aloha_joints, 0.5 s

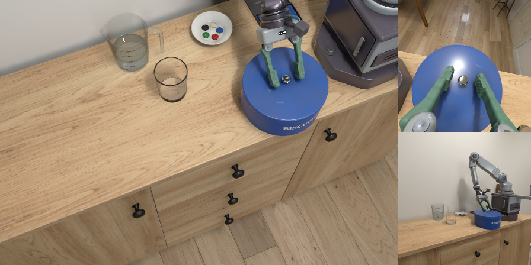R joints 21 53 141 85 42 -19, 256 55 915, 2 70 -71, 100 -5 -1, 45. Camera 663 528 1871, -16 -40 -90, -92 38 -1
[0.370, 0.918, 2.467, 1.492, 0.726, -0.333, 0.45]

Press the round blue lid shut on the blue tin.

[0.404, 0.623, 2.462, 1.145, 0.791, 0.093, 0.45]
